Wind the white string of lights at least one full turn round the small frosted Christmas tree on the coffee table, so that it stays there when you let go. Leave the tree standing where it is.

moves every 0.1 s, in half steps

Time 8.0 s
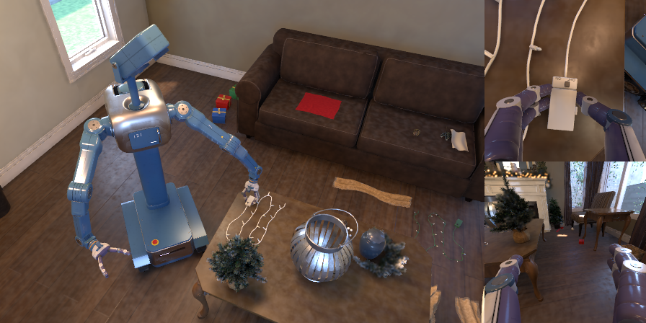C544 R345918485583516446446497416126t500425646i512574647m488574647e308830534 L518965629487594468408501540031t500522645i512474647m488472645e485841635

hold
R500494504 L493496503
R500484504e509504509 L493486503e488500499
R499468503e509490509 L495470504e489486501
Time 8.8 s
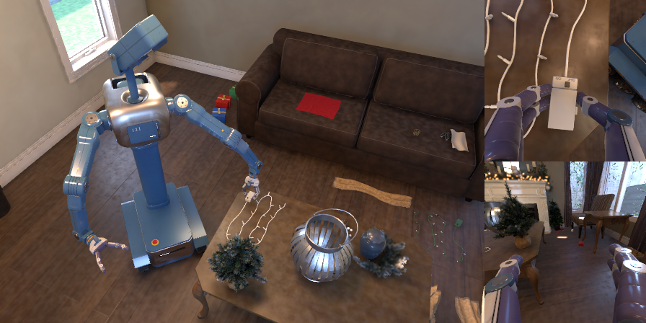C544 R346905485582516446445497416126t500425646i512574647m488574647e308817533 L517952629486594469408500540032t500522645i512474647m488473646e486829634

R499458503e510480508 L496456502t500482493i500520494e491472495
R497456503e510478508 L496454502t500480492i500521493m500511497e491470495
R498454505e510476508 L495454503e491468495
R498454505e510476507 L495454504e493468494
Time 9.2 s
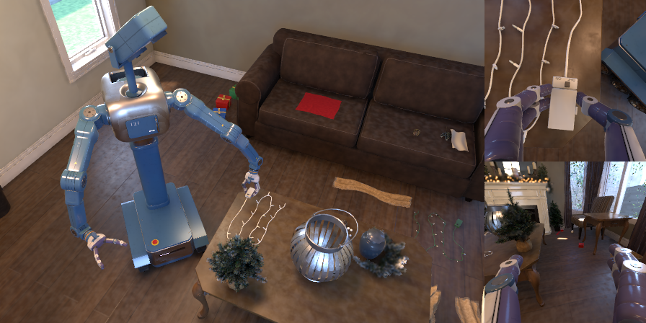C544 R346896485583516446446497416126t500425646i512574647m488574647e308808534 L517943629486594469408500540031t500522645i512474646m488473646e486820634

R499456503e510476507 L496454502e493468494
R499460503e510482508 L496458502e491472495
R499466503e512488512 L496464502e484482499
R498480505e514504516 L495478503e479498503
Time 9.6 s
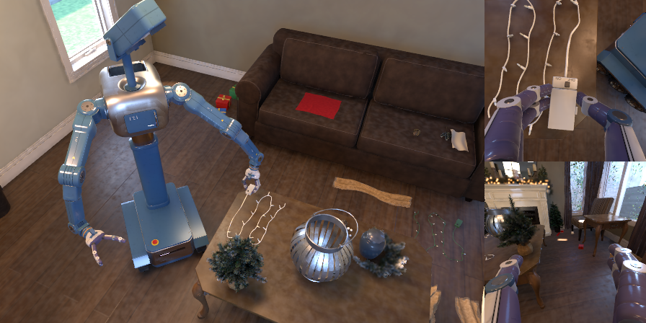C544 R346888485583516446446497416126t500425646i512574647m488574647e308800534 L517935629486594469408500540031t500522645i512474646m488473646e485812634

Le487508500
hold
hold
hold
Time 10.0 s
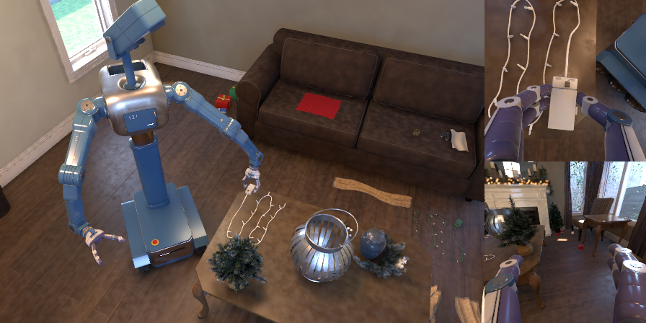C544 R346888485583516446446497416126t500425646i512574647m488574647e308800534 L517935629486594469408500540031t500522645i512474646m488473646e484811635

hold
L504472494495504504500
L511448486490510507500
L516428477487514510500
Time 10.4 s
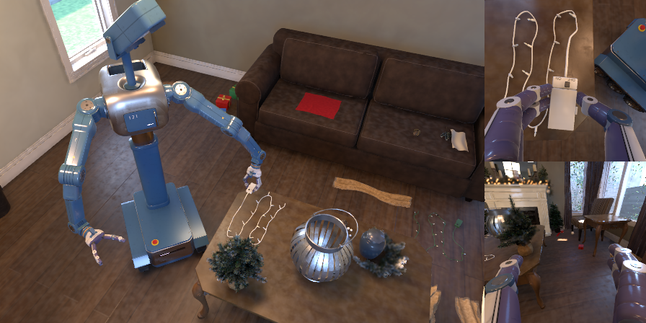C544 R346888485583516446446497416126t500425646i512574647m488574647e308800534 L519928626481592465410499545031t500522645i512474646m488473646e487808635

L520414471484516512500
L521404470482518513500
L520396471480518514500
L515392471481516516500
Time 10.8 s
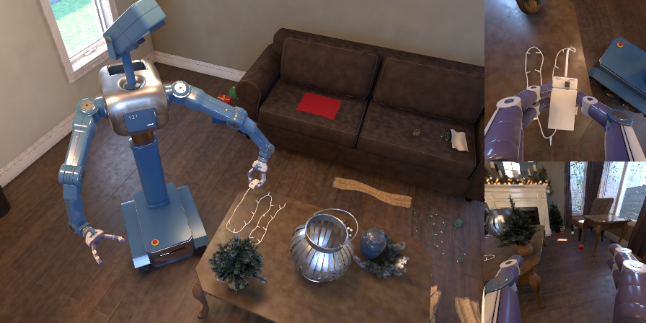C544 R346888485583516446446497416126t500425646i512574647m488574647e308800534 L523908619468584456417497556031t500522645i512474646m488473646e494795637

L515390471481516516500
L515388471481514516500
L513392472481512516500
L513388470480510514500
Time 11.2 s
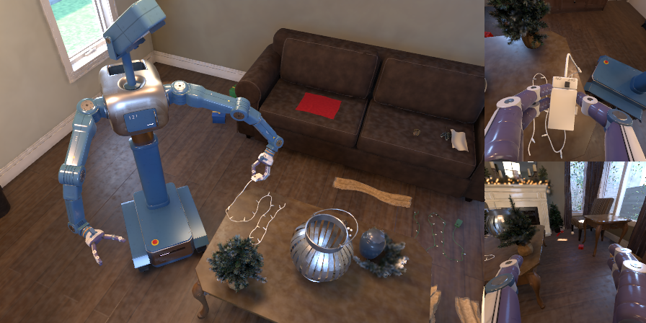C544 R346888485583516446446497416126t500425646i512574647m488574647e308800534 L527885612454573449423497564031t500522645i512474646m488473646e498783641

L511390471482508513500
L511388471483508515500
L509386472483506515500
L506388471484504512500
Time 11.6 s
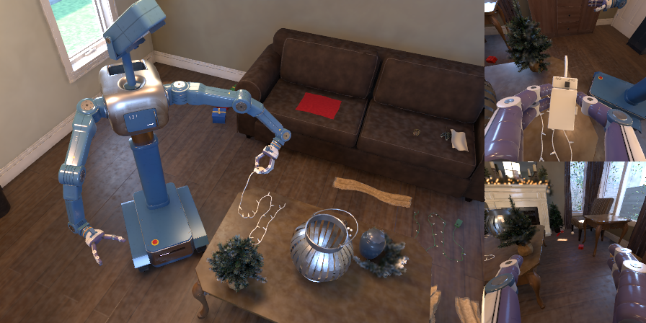C544 R346888485583516446446497416126t500425646i512574647m488574647e308800534 L529865605446562444427498568031t500522645i512474646m488473646e500774645

L506390471484504512500
L504386471483502515500
L503386472483500515500i500522493
L500386471482500513500
